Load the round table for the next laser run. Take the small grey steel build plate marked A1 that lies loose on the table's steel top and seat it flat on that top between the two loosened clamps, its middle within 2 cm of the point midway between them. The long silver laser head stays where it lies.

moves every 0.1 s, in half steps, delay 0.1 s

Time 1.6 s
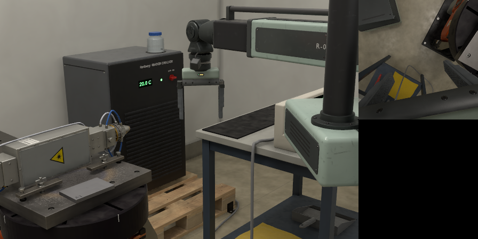C516 R516599606500600501400500499110e531532585

hold
R488500496500504500500
R466500489500508500500
R440500483500514500500
R418500476500520500500
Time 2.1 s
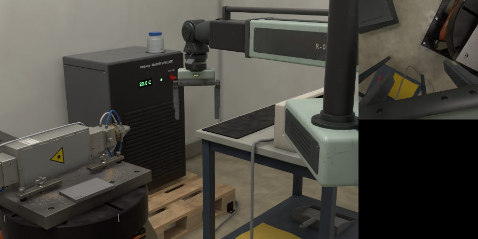C516 R512599604500600501400500503110e528532584

R406500472500524500500
R399500470500526500500
R396500469498528501500
R396500469499528503500
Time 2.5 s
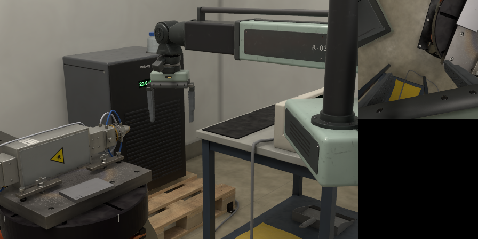C516 R491599598501600501402501522110e510532580

R398500468501526502500
R398500468501526502500
R396500469498526501500
R396500469498526501500
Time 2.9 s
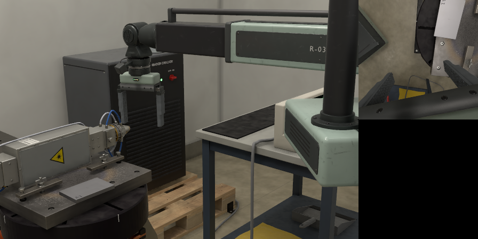C516 R469599592501600501409500541110e490532575

R396500469501526502500
R396500469501526502500
R402500470499524503500
R410500475498522501500
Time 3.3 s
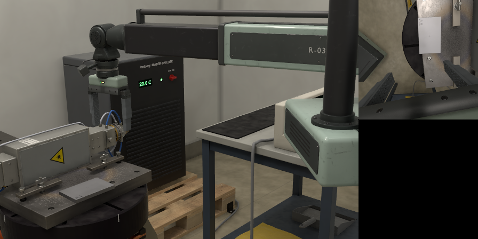C516 R446599585501600500418500558110e469532571

R425500479498520501500
R443500484501516502500
R461500486501510502500
R474500491
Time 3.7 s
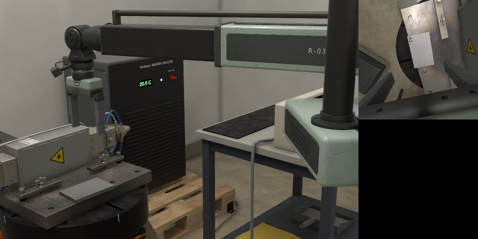C516 R431599581501600500427500568110e453532568

R486500497498502501500
hold
hold
hold
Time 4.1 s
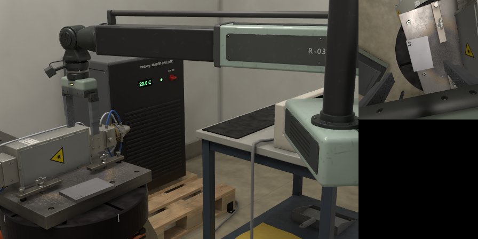C516 R429599580500600500428500570110e450532567

R500504500
R500512500e502512499
R500524500e502524499
R500536500e502536499
R500546500e502542499
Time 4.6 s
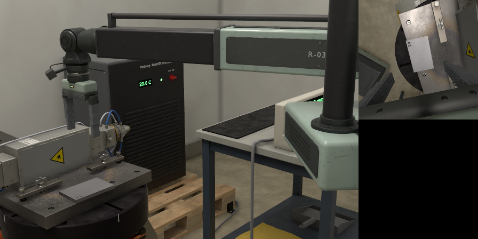C516 R429602580500600500428500570110e450535567

R500556500e502546499
R500558500e502544499
R500556500e502544499
R500558500e502544499
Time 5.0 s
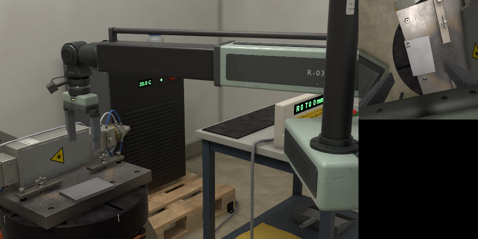C516 R429611580500600500428500570110e450544567

R500556500e502544499
R500558500e502544499
R500556500e502544499
R500558500e502544499
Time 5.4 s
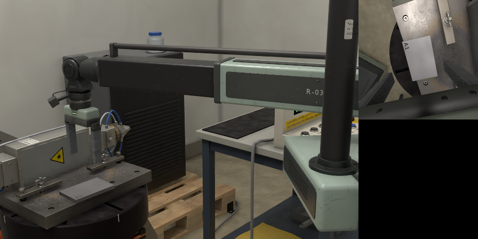C516 R429621580500600500428500570110e450554567

R500558500e502544499
R500558500e502544499
R501558502e502544499
R501558502e502544499
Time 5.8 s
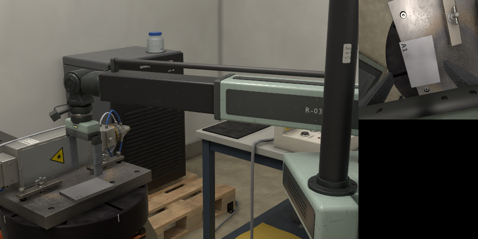C516 R429631580500600500428500570110e450564567

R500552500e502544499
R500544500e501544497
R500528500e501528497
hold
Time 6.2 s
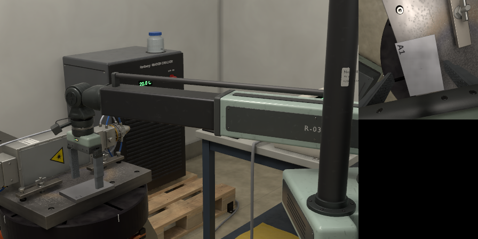C516 R429641580500600500428500570110e450574567

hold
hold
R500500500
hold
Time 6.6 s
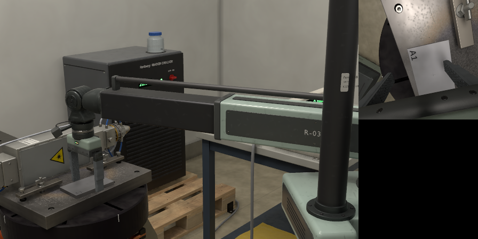C516 R429642580500600500428500570110e450575567

R501500504
R496500522500502500500
R492500537
R489500544
R492500537
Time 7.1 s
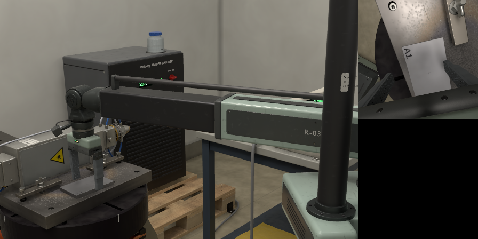C516 R428642584500600500429501570110e449575571

R495500521503502501500
hold
hold
hold
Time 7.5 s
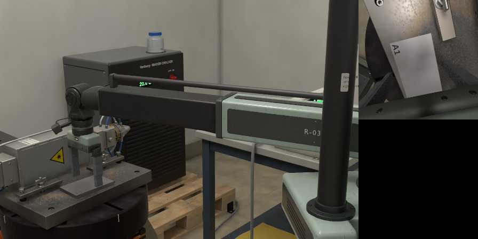C516 R427642589500600500429500571110e448575575

hold
R500502500
R500504500
R500504500
R500506500
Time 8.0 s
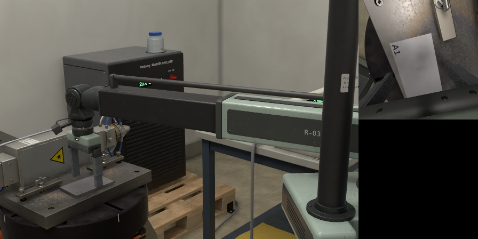C516 R427643589500600501429500571110e448576575

R500508500
R500508500
R500508500
R500508500
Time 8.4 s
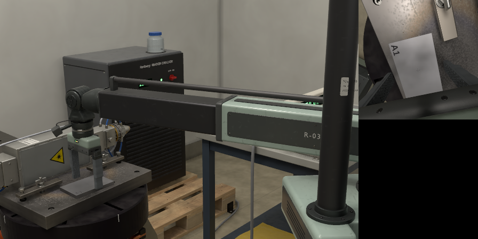C516 R427644589500600501429500571110e448577575

R500508500
R500506500
hold
hold
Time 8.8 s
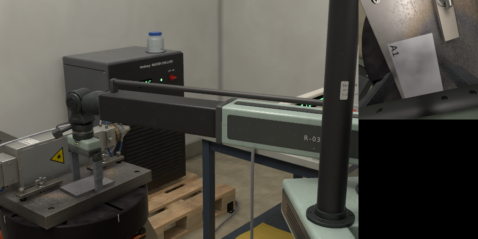C516 R427646589500600501429500571110e448579575

hold
R500500500500500500460
R500500500500500500460
R500500500500500500460
hold
R500500500500500500460
R500500500500500500490
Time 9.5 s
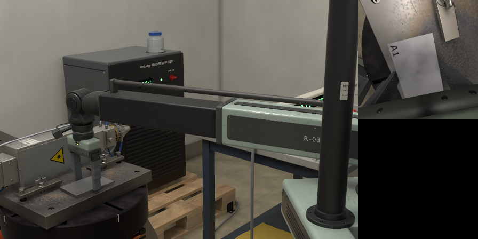C516 R427646589500600501429500571090e448579575

R499500506500498500490
R494500516500494500490
R489500527500490500500
R487500533500490500500
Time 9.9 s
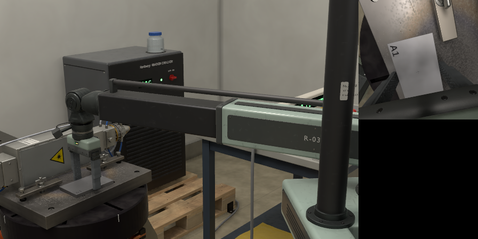C516 R426646591500600501427500569090e447579576

R487500533500492500500
R491500523500494500500
R495500511500498500514
R498500504500500500507
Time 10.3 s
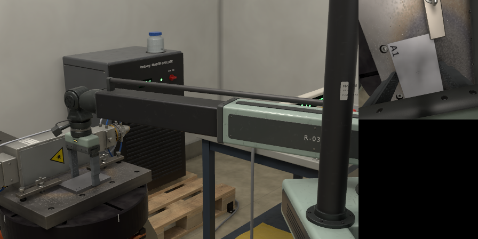C516 R424646597500600501423500564103e445579582

hold
hold
hold
hold
R498500501501500502500
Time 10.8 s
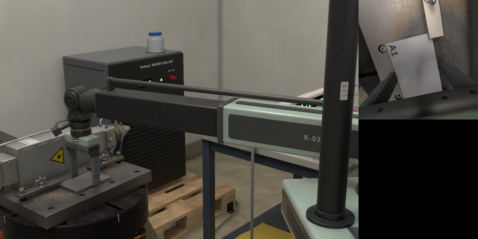C516 R424646597500600500424500564097e444579583

R490500510503500505500
R480500516507500510500
R471500525511500512500
R466498528512500514500
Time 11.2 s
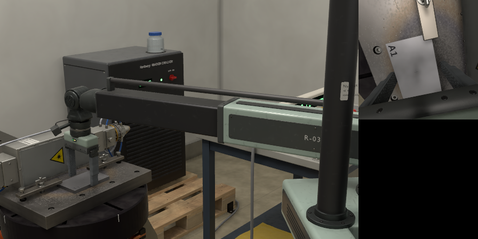C516 R421646600496600504424494564097e445579583

R469496526512500514500
R478496520510500510500
R486496512505500507500
R492498506502500503500
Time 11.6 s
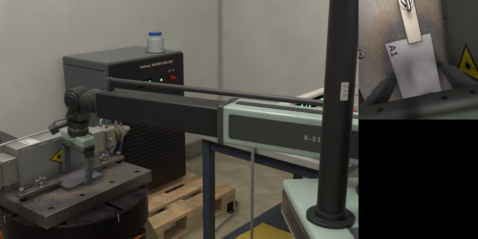C516 R416645604488599511424484563097e444579583

R500500500
R503500498500500500500
R503500498
hold
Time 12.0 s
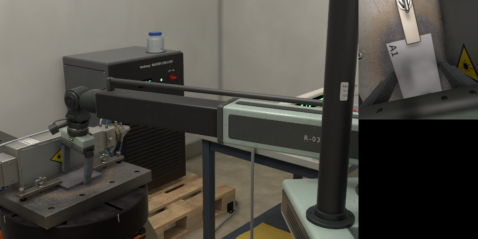C516 R415645604487599511425483563097e445579583

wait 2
R500498500
R500490500e498490501
R500478500e498478501
R500464500e498466501
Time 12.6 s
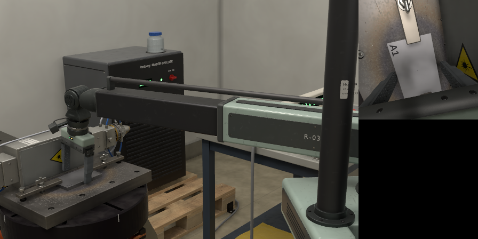C516 R415644604487599511425483563097e445579583

R500452500e502458499
R502442499e505454497
R502442499e503456498
R500442500e502456499
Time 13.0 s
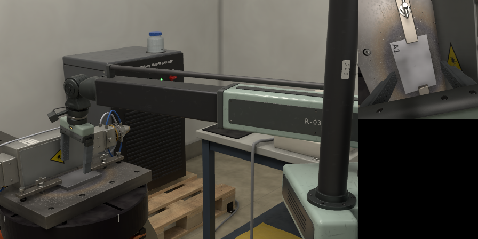C516 R416635604487598511425482563097e445570582

R498444501e498456501
R500444500e498456501
R500444500e500456500
R500442500e500456500
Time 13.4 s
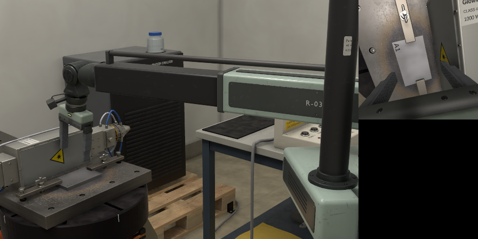C516 R415625604487598511425482563097e445560582

R500444500e500456500
R500444500e500456500
R500448500e497456502
R500460500e495458503
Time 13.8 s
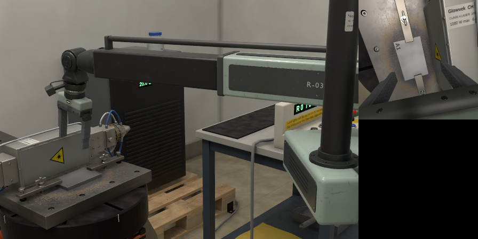C516 R415615604487598511425482563097e445550582

R500476500e495476503
R500494500
hold
hold
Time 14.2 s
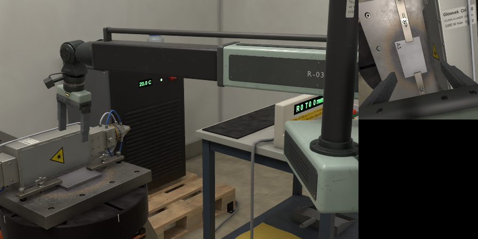C516 R415611604487599511425483563097e445544583

hold
hold
hold
hold
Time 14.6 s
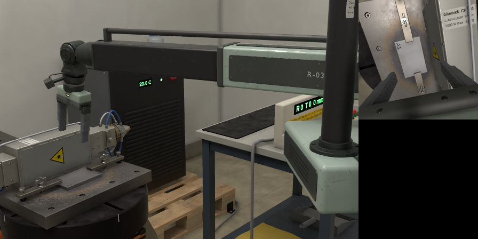C516 R415611604487599511425483563097e445545583

hold
hold
hold
hold
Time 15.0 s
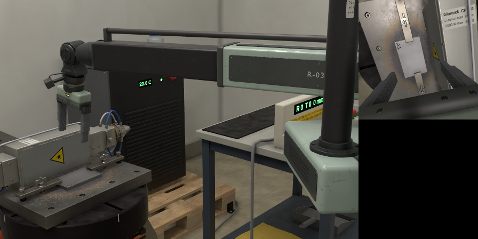C516 R415611604487599511425483563097e445545583

done
